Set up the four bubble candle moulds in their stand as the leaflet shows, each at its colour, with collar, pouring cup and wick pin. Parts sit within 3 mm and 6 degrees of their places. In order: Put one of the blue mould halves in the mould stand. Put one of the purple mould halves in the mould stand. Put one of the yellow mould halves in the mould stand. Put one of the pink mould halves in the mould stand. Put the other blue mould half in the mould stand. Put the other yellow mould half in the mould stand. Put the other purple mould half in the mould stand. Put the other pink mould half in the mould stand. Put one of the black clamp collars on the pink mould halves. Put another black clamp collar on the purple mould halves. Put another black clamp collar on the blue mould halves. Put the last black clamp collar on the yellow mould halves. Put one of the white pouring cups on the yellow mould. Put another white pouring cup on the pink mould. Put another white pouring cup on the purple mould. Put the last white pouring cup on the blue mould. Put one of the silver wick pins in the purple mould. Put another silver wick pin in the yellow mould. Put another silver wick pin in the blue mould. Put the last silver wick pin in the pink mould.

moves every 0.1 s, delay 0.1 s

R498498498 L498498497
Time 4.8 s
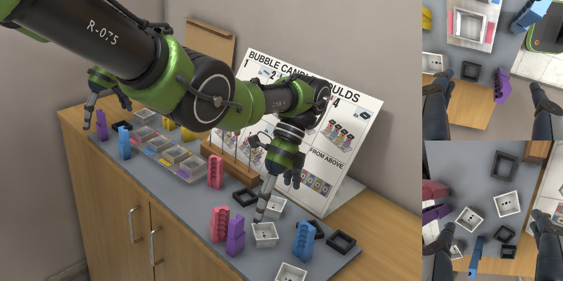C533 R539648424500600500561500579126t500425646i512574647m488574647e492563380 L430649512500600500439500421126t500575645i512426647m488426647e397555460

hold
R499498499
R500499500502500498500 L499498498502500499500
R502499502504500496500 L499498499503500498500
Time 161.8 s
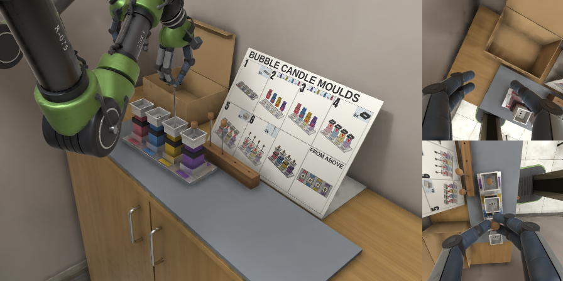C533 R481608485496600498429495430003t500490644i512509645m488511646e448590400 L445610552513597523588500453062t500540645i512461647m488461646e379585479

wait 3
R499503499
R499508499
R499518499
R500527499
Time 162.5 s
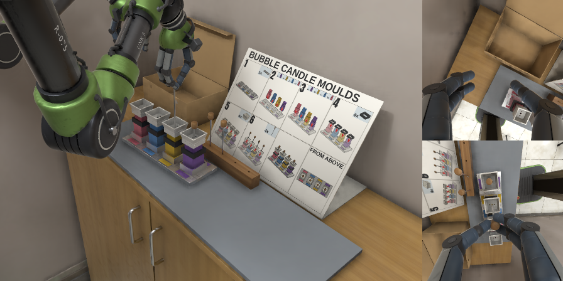C533 R481609485496600497429495430003t500490644i512509645m488511646e448590399 L445610552513597523588500453062t500540645i512461647m488461646e379585479

R500533498
R500536498
R500537498
R500535499
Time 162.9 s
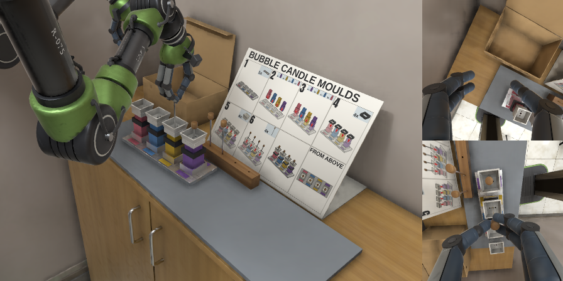C533 R481619485496600497429495430003t500490644i512509645m488511646e447591396 L445610552513597523588500453062t500540645i512461647m488461646e379585479

R500528498t500509496m500489495
R500518499
R500509499
hold
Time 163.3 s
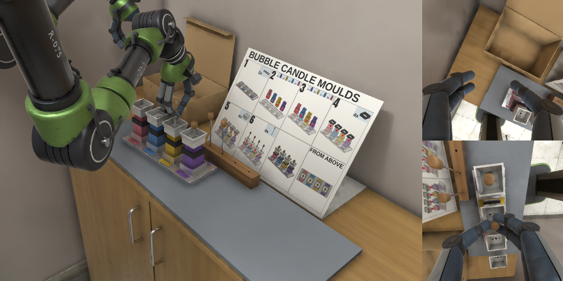C533 R481629485496600497429495430003t500490644i512509645m488511646e446592393 L445610552513597523588500453062t500540645i512461647m488461646e379585479

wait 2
Rt500505498i500497499m500494498
R499499499t500501500i500499500m500499500
Rt500499500i500502500m500502500
Rt500497500i500503500m500503500
R500495498t500496500i500504500m500504500
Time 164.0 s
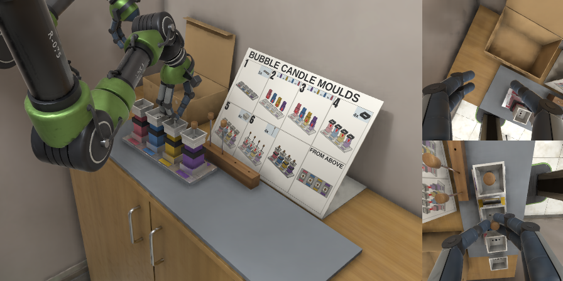C533 R481630485496600498429495430005t500489644i512509646m488512646e446592393 L445610552513597523588500453062t500540645i512461647m488461646e379585479

R501490498t500492500i500510500m500507500
R504480498500503500500t500491501i500510501m500508500
R510473498500508499500t500494501m500505500
R523475496500519499500t500497501
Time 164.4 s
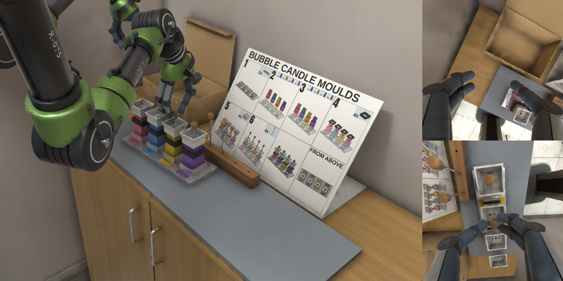C533 R481628485496600498428495430019t500481645i512517646m488518646e447592393 L445610552513597523588500453062t500540645i512461647m488461646e379585479

R537483493500530498500
R552492491500541498500
R560498490500547497500
R559506490500546497500
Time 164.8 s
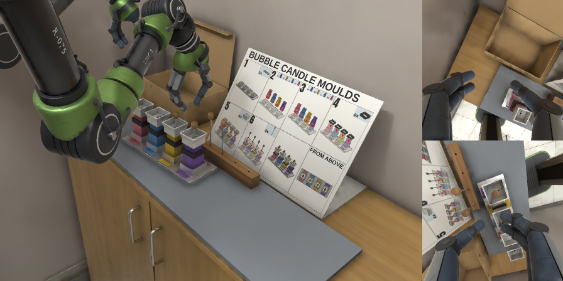C533 R492621483497600499411497454025t500478646i512521647m488521646e450590398 L445610552513597523588500453062t500540645i512461647m488461646e379585479

R550512491500540497500
R535512493500528498500
R520508495500517498500
R509503497
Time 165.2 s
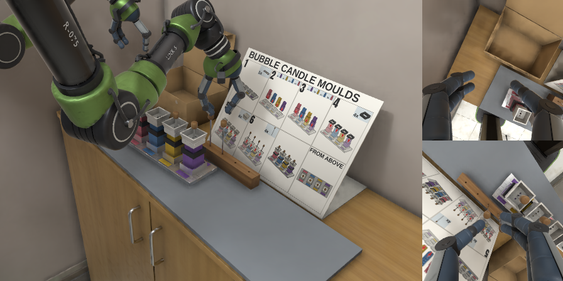C533 R510624480499600500400499501025t500478646i512521647m488521646e456588404 L445610552513597523588500453062t500540645i512461647m488461646e379585479

R503500498500503499500
hold
hold
hold
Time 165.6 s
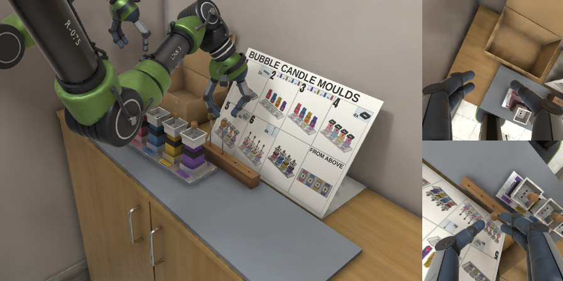C533 R512625479500600500400500508025t500478646i512521647m488521646e457587405 L445610552513597523588500453062t500540645i512461647m488461646e379585479

R499501500t500502499i500499500
R499503500t500507498i500495499m500496499
R499508500t500502500i500498500m500499500
R499513499t500507498i500494498m500495499
R499517499t500500501i500499500m500499500
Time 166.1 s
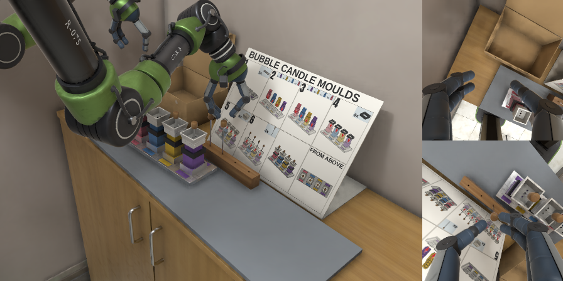C533 R512626480500600500400500508019t500482644i512518646m488519646e457587405 L445610552513597523588500453062t500540645i512461647m488461646e379585479

R499517499t500498501i500501501m500500501
R500514499
R500508499
R500504498i500501500
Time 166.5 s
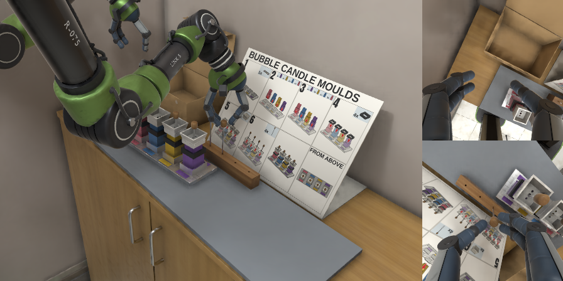C533 R512632480500600500400500508019t500482645i512518647m488518646e456587404 L445610552513597523588500453062t500540645i512461647m488461646e379585479

Rt500499500
hold
hold
Rt500504500i500496500m500495500
Rt500505500i500495500
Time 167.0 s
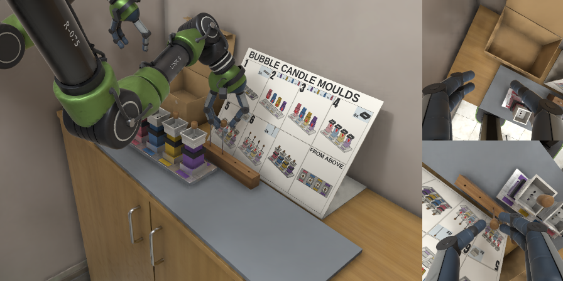C533 R512633479500600500400500508021t500480646i512519647m488519647e456588404 L445610552513597523588500453062t500540645i512461647m488461646e379585479

Rt500505500i500495500m500495500
Rt500505500i500495500m500495500
Rt500503499i500497499m500497499
Rt500511495i500491496m500491496
